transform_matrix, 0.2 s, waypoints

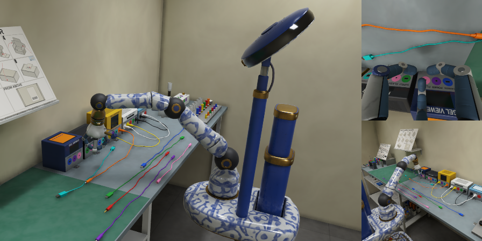R 635 196 882, 16 -11 -98, 51 86 -1, 23, tips 0 -20 133, 17 10 132, -16 10 133. Base. Camera -179 1466 1573, 29 -90 -33, -94 -33 8
matrix: -0.847 0.505 0.164 0.635 0.494 0.863 -0.106 0.196 -0.195 -0.009 -0.981 0.882; gripper: 0.023; thumb: 0.000 -0.020 0.133; index: 0.017 0.010 0.132; middle: -0.016 0.010 0.133
base: 0.000 0.000 0.000

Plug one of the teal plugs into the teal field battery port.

matrix: -0.941 0.310 0.139 0.640 0.279 0.938 -0.207 0.137 -0.194 -0.157 -0.968 0.881; index: 0.017 0.010 0.133; middle: -0.017 0.010 0.133
